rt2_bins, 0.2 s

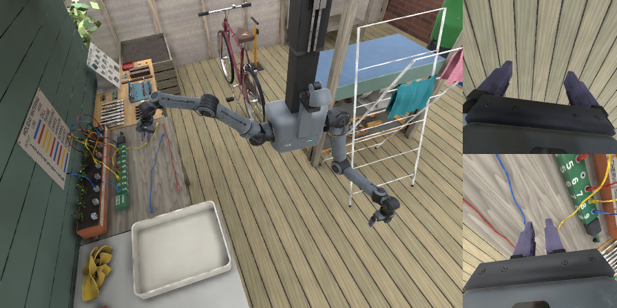R -95 -874 958, 3 -34 -94, -28 -90 32, 21. L 494 392 442, 0 0 -100, 0 100 0, 94. Base. Camera 1092 -520 1976, -67 7 -74, 20 98 -9

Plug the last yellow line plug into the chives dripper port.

0 109 150 125 174 146 150 197 128 128 128 128 128 128 0 128 128 128
